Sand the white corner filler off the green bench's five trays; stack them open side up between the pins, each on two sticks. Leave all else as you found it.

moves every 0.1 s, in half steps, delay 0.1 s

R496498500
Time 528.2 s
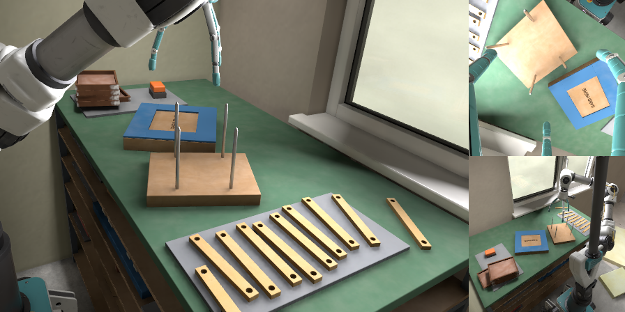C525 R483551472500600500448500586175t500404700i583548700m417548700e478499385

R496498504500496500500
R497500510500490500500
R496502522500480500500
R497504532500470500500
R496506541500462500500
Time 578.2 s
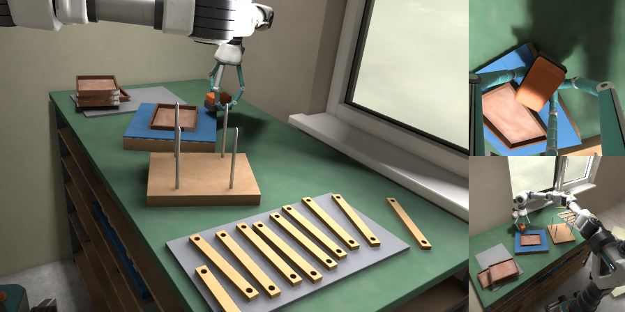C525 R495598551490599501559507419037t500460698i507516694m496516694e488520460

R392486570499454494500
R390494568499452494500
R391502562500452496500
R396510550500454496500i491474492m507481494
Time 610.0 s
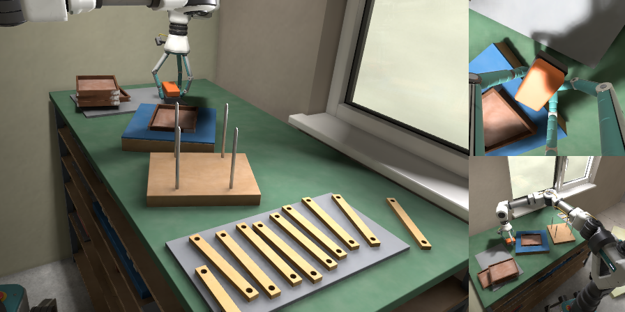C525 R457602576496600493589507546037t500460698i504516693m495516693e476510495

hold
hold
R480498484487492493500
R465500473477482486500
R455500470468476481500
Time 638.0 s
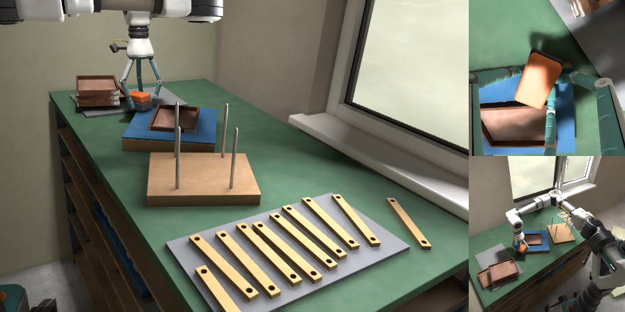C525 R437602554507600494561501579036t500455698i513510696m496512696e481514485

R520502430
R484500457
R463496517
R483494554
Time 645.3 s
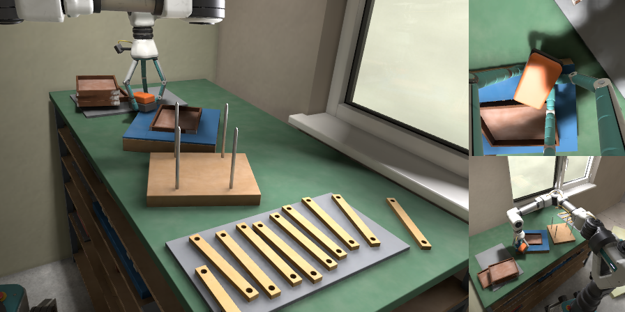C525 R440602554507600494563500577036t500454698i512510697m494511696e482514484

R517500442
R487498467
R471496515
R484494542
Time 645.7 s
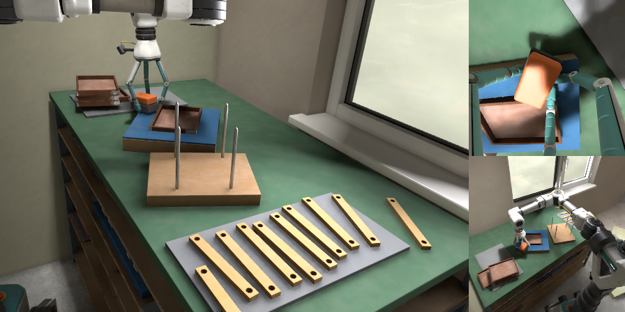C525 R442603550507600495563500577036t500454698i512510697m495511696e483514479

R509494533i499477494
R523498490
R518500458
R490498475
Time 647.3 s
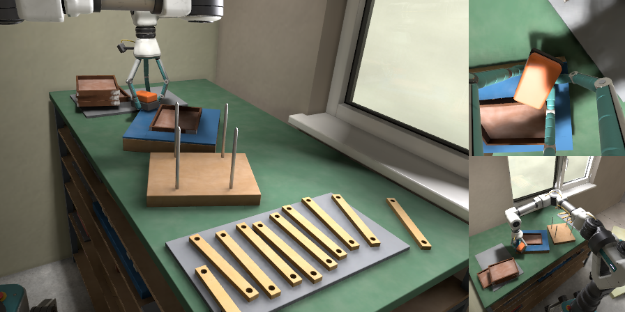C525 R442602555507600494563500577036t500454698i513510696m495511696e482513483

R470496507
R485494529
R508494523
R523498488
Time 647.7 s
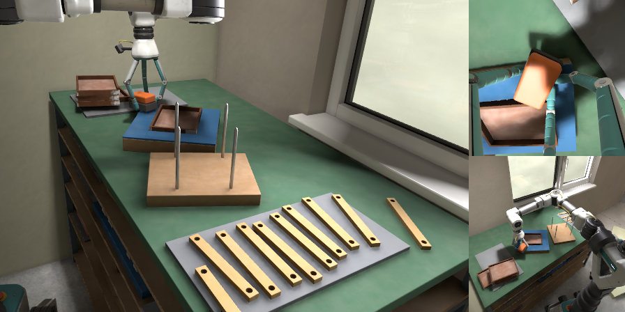C525 R440602554507600494563500577036t500454698i513509696m495511696e481514484

R516500454
R488500455
R467498467500498500500
R465494465500488500500
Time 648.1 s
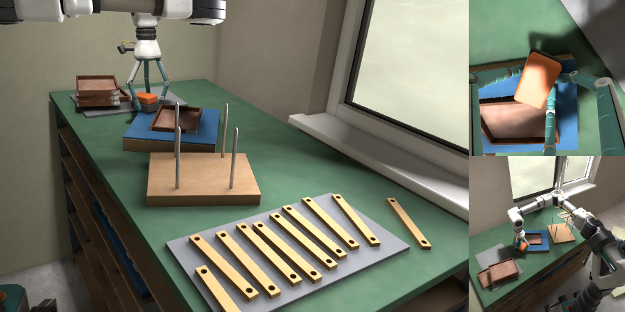C525 R442603551507600494563500577036t500454698i513509696m495511695e483514480

R475492448500474502500
R490492431500466502500
R497492424500464502500
R497494446500472502500
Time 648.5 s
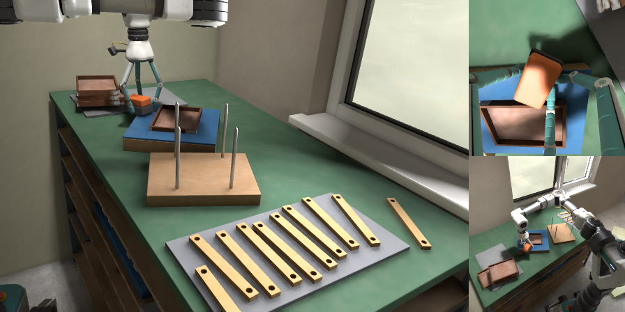C525 R438602544507600495555500584036t500454698i513510696m495511696e484515475

R497496470
hold
hold
hold
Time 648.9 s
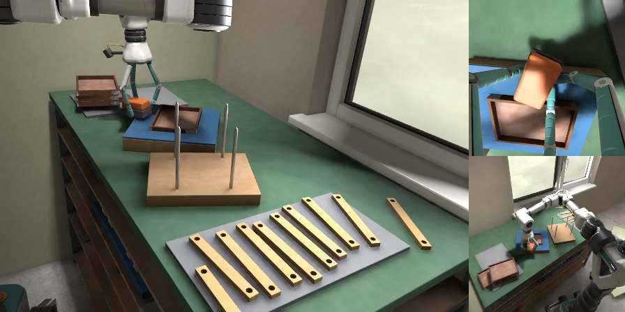C525 R438602537506600497544500590036t500454698i513510696m495511696e486515470

R501498532498514498500
R502498566498526498500
R505498598500538498500
R507498602500538498500e471486583
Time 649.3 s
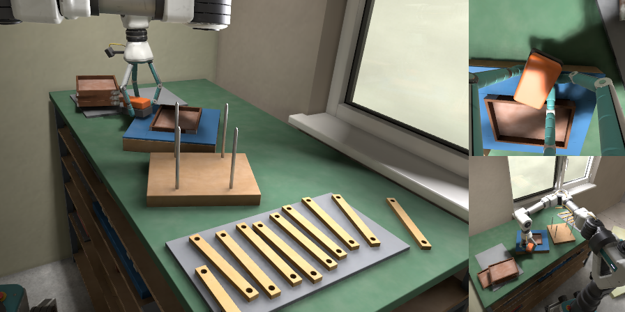C525 R438602541507600495549501587036t500454698i513510696m495511696e485515474

R521496576502528498500
R530496543
R530500493
R517502460
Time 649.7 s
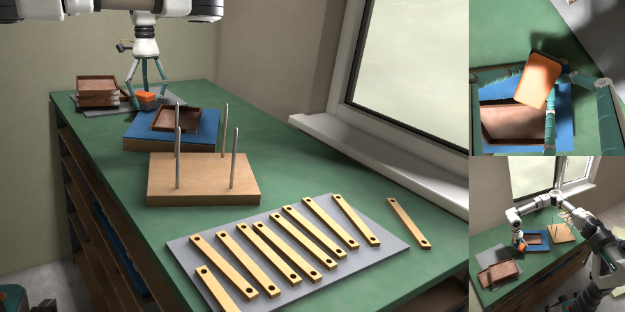C525 R441602555507600494563501577036t500454698i513510696m495511696e481513484

R494500474
R478496506
R488494527
R508494523
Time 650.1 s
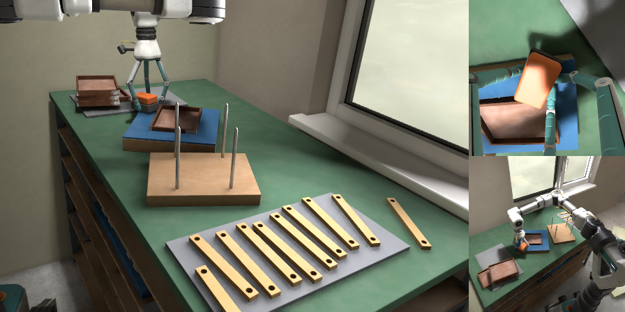C525 R442602552507600494564500577037t500454698i513509696m496511695e482514482

R519498486
R514500459
R494500472
R478496506
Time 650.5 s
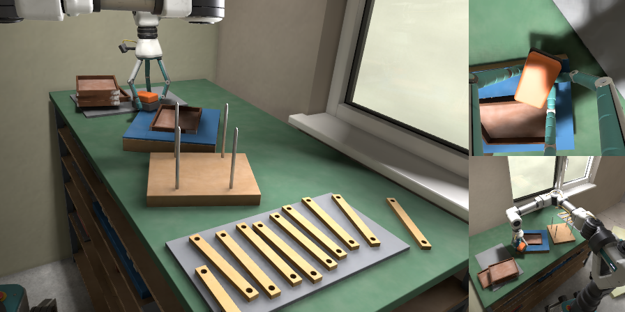C525 R443602553506600495564500577037t500454698i515509696m498511695e482514481

R488494527
R506494526
R519498490
R514500459
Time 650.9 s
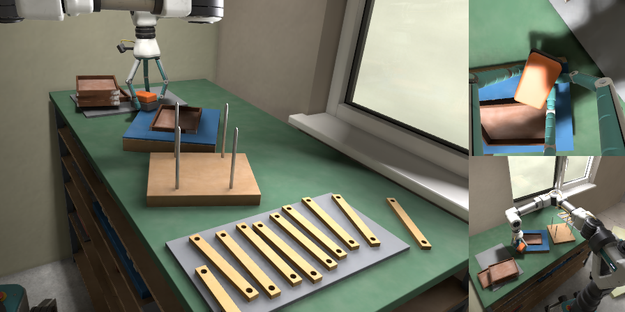C525 R441602555507600494564500577037t500454698i513509696m496511695e481514484

R490500455
R471498462i494478494
R468496461500488500500
R475496446500476500500
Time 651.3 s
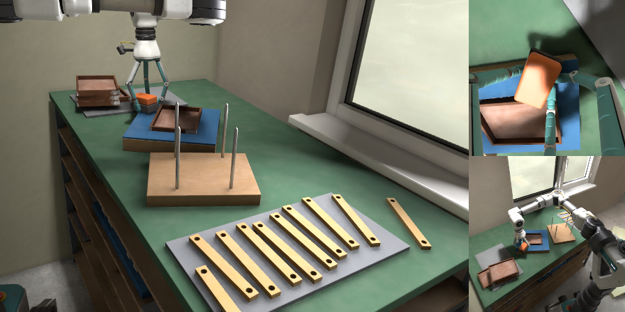C525 R441603550507600495564500577037t500454698i513509696m496511695e483514480

R490496429500466502500
R497496424500464502500
R497496446500474502500
R497498470
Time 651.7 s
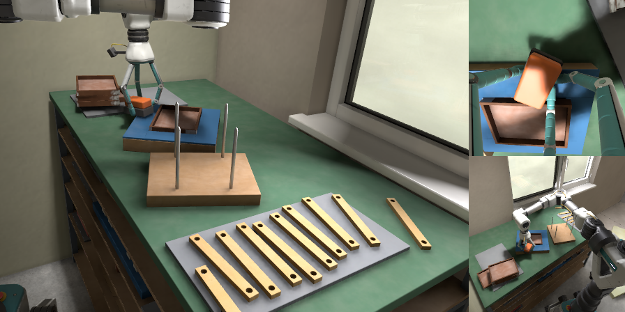C525 R439603541507600496551500586037t500454698i513510696m495511695e485515473

hold
R498498496498498500500
hold
R498496498
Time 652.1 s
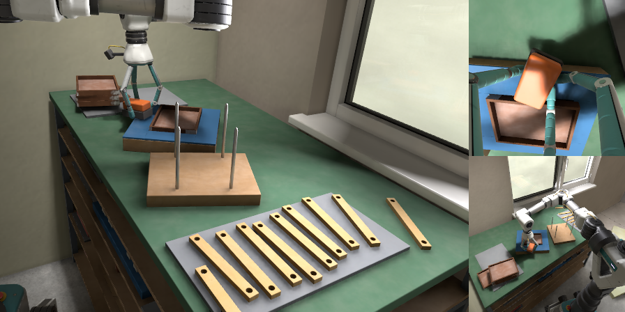C525 R439603537507600496545500589037t500454698i513510696m495511695e486515470

hold
R500486498
R500468498i497477495
R506444497
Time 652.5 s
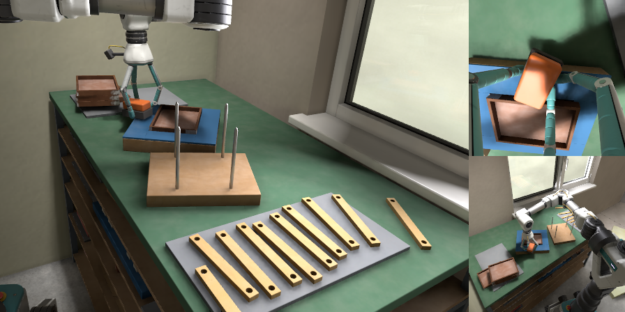C525 R439602537507600496545501589037t500454698i513510696m495511695e486515470

R516418497500502500500
R544420498500506502500
R580440499500512502500
R612466498500516502500
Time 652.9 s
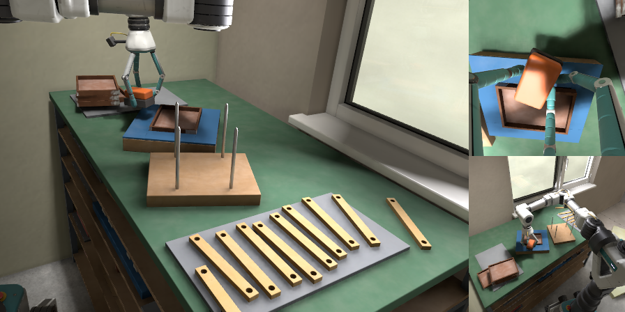C525 R441592537506600496546501589036t500454698i513510696m495511695e487514467

R630486496500520502500
R636494498500520502500e509508443
R638496498500520502500e506508455
R637496500500520502500e505508465
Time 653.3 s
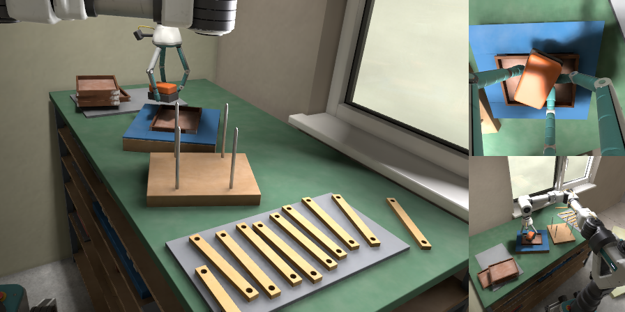C525 R461588537504600495555502584036t500454698i513510696m495511696e488515457

R636496498500520502500e504504476
R636500498500520502500e503502488
R636500498500518502500e500500498
R636504498500518502500e501500508
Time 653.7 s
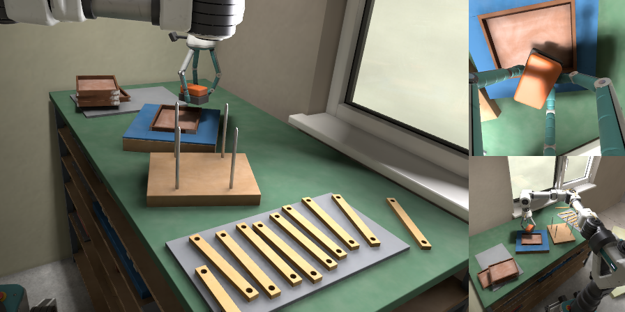C525 R484588537501600495564503577036t500454698i513510696m495511696e489516452

R636506498500520502500e500498518
R634516496500520502500e499498528
R628530497500520500500e495498539
R612554498500518500500
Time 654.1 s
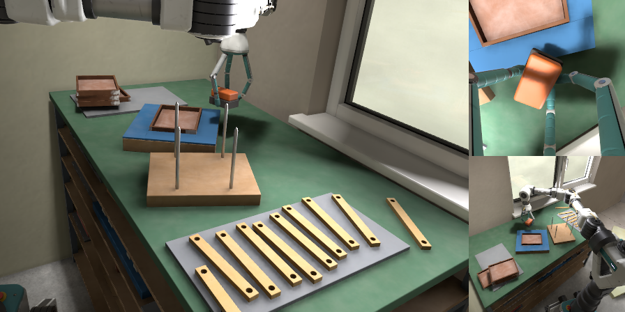C525 R507590537498600494572505569036t500454698i513510696m495511696e489516453

R590580498500514500500
R560594499502510500500
R532594497502506498500
R512578497
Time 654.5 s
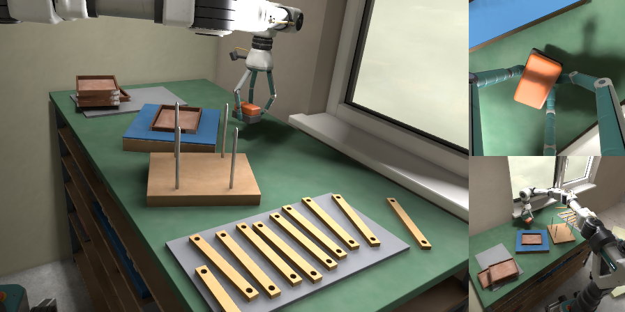C525 R523602538496600494578507563036t500454698i512510696m495511696e488516461

R502558496
R498536496
hold
R496504496
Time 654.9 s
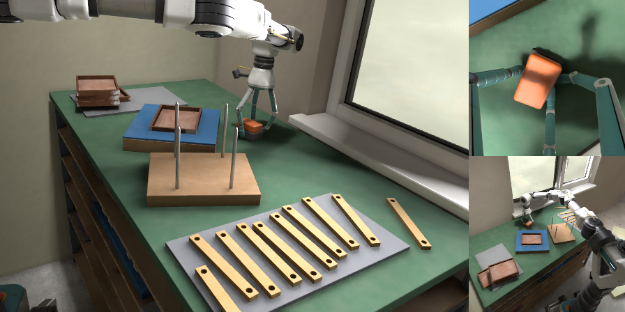C525 R525614538497600494579506562036t500454698i512510696m495511696e487516463

hold
hold
R496500496t500532494i495488497m500483497
R494500497t500511499i500494499m500494499
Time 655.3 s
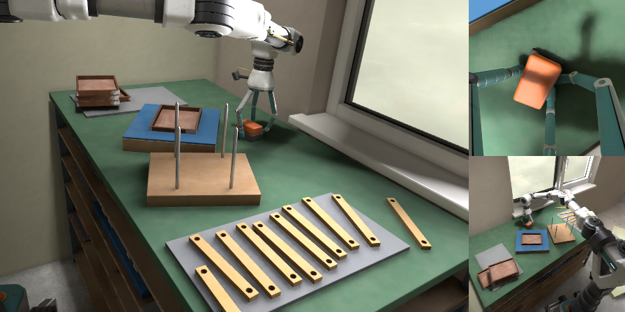C525 R525615538497600495579505562036t500454698i512510696m495511696e487516463

R494498497t500499500i501500500m499500500
Rt500498500i502500500
R496494496t500498500i503500501m498500501
R495490494t500499500i504500501m497501501
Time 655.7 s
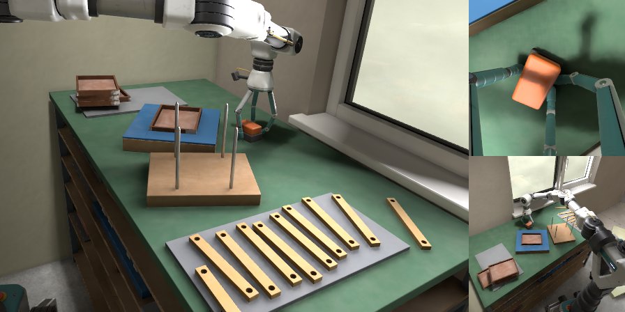C525 R525615538497600495578505562040t500451699i512511696m494512696e487516463

R496486496t500496500i509503501m491503501
R498478496t500489500i521510502m477508502
R498468496t500485501i527514502m469512503
R498460496t500490501i522511502m473511502
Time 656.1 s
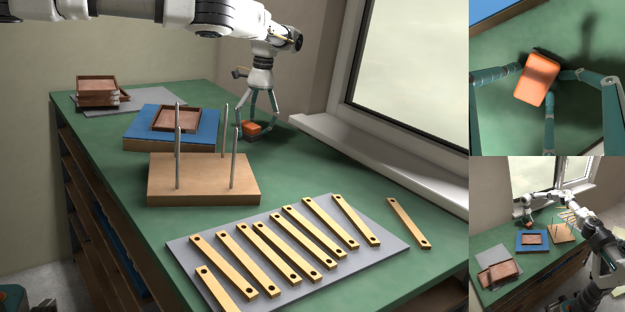C525 R525613537497600495578505562067t500442699i528518698m478518698e487516463

R496466496t500498501m484506501
Rt500503500m493502500
Rt500504500
Rt500504500
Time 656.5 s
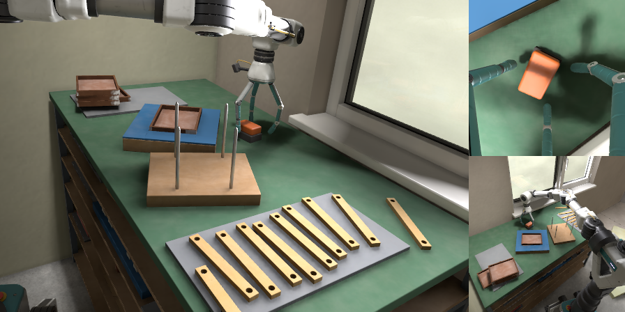C525 R525608537497600495578505562097t500438700i544526700m456526699e488516461

Rt500504500m499500500
Rt500504500i501500500
Rt500504500
Rt500504500
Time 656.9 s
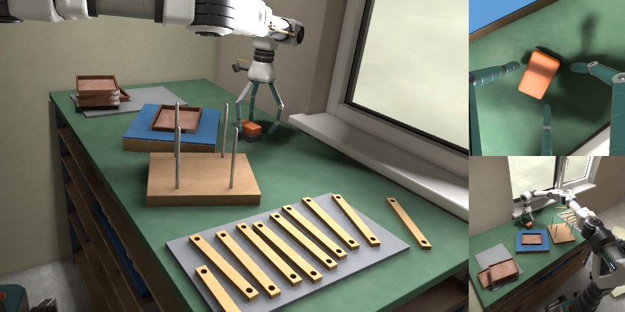C525 R525608537497600495579505562094t500443700i545526700m455526699e488516461

R496496498t500504500
hold
hold
hold
R496478496t500497500i503502500m497501500
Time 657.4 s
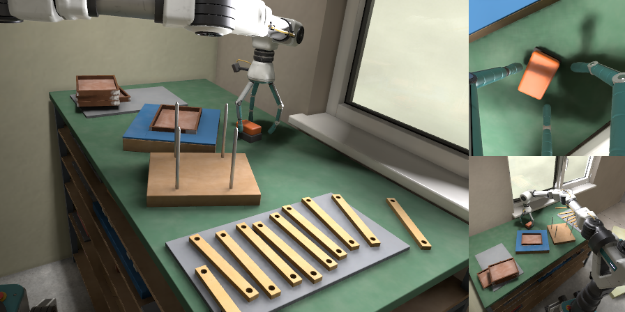C525 R524608537497600495579506562091t500448700i545526700m455526699e488516461

R496456496t500492500i507505500m492504500
R488434499500508500500t500487500i512507500m488507500
R478424500500518500500t500484500i514508500m486508500
R466434503502532500500t500483500i515508500m485509500
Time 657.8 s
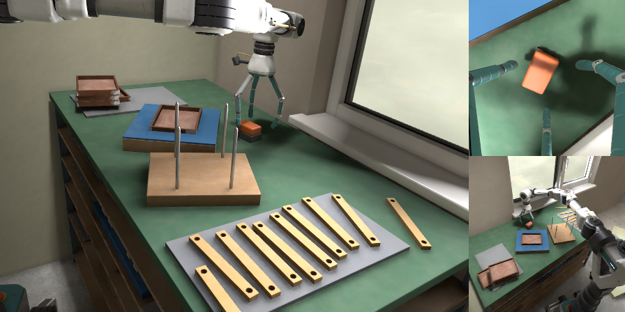C525 R524602537497600495580505560114t500436700i555532700m445531700e488515460

R456452506502540500500t500483500i515508500m485509500
R450472506502546500500t500484500i515509500m485509500
R446482507500548498500t500484500i514509500m486508500
R446486507500548498500
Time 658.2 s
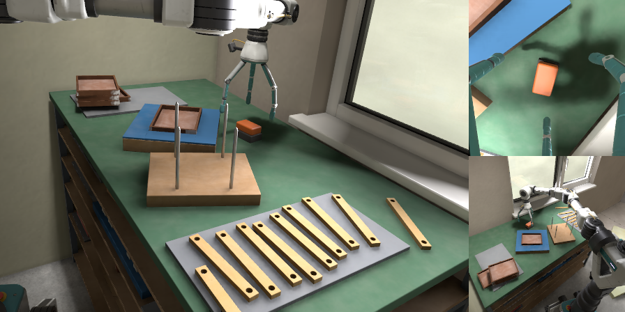C525 R517594539497600497591505541161t500413700i575543700m425543700e488515457

R445488509500548498500
R445490509500548500500
R445492509500550500500
R445494509500550500500
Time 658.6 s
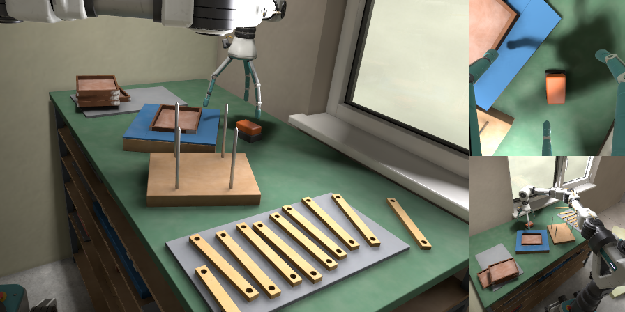C525 R508593541497600497599503514175t500406700i581547700m419547700e488514455

R445494509502550500500
R444496507502548498500
R444496507500548498500
R444496507500548498500
